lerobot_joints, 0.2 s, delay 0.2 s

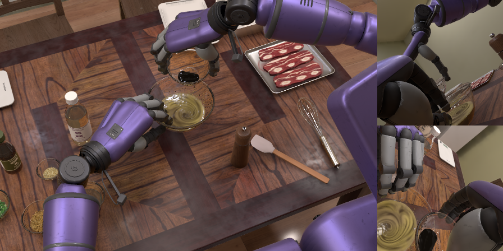R joints 84 2 -75 65 65 -61 -3, 909 150 158, 16 -11 -98, 48 88 -2, 126, tips 26 6 218, 37 158 219, 7 160 219, -22 155 213, -46 151 192. L joints 21 43 -18 95 120 -44 -74, 780 285 87, 37 -64 -67, -34 58 -74, 2, tips 26 -66 217, 36 -96 220, 8 -92 219, -22 -104 213, -48 -92 191. Torso joints 405. Camera -104 537 1306, 56 -21 -80, -35 -94 0
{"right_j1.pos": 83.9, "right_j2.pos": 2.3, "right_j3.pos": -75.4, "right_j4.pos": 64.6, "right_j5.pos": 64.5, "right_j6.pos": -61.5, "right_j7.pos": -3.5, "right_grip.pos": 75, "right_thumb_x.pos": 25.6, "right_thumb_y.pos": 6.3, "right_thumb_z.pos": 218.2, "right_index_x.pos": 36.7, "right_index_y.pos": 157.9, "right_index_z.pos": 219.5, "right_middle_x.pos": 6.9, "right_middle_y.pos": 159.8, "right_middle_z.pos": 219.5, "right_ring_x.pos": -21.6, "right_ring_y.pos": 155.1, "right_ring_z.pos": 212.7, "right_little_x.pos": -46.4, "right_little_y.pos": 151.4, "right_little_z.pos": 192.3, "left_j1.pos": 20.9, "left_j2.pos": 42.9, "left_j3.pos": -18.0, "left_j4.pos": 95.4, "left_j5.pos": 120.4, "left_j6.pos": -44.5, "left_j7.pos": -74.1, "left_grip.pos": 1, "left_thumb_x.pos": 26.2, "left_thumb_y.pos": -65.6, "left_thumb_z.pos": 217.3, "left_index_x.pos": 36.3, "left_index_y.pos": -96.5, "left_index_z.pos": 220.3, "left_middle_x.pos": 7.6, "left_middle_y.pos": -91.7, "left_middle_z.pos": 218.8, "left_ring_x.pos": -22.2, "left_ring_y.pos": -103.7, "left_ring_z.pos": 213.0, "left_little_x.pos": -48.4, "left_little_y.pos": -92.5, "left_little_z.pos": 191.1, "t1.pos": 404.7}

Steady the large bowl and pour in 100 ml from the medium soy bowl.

{"right_j1.pos": 82.6, "right_j2.pos": 1.4, "right_j3.pos": -70.0, "right_j4.pos": 57.3, "right_j5.pos": 73.9, "right_j6.pos": -62.7, "right_j7.pos": -9.4, "right_grip.pos": 66, "right_thumb_x.pos": 25.3, "right_thumb_y.pos": 23.5, "right_thumb_z.pos": 218.9, "right_index_x.pos": 36.8, "right_index_y.pos": 147.7, "right_index_z.pos": 219.7, "right_middle_x.pos": 7.0, "right_middle_y.pos": 153.2, "right_middle_z.pos": 219.2, "right_ring_x.pos": -21.6, "right_ring_y.pos": 155.0, "right_ring_z.pos": 212.7, "right_little_x.pos": -47.7, "right_little_y.pos": 157.2, "right_little_z.pos": 190.3, "left_j1.pos": 20.8, "left_j2.pos": 42.8, "left_j3.pos": -17.8, "left_j4.pos": 95.3, "left_j5.pos": 120.6, "left_j6.pos": -44.7, "left_j7.pos": -74.4, "left_grip.pos": 0, "left_thumb_x.pos": 27.2, "left_thumb_y.pos": -74.6, "left_thumb_z.pos": 215.2, "left_index_x.pos": 36.2, "left_index_y.pos": -88.5, "left_index_z.pos": 217.3, "left_middle_x.pos": 7.6, "left_middle_y.pos": -88.7, "left_middle_z.pos": 217.8, "left_ring_x.pos": -21.2, "left_ring_y.pos": -101.7, "left_ring_z.pos": 212.0, "left_little_x.pos": -48.4, "left_little_y.pos": -92.4, "left_little_z.pos": 191.1, "t1.pos": 404.8}
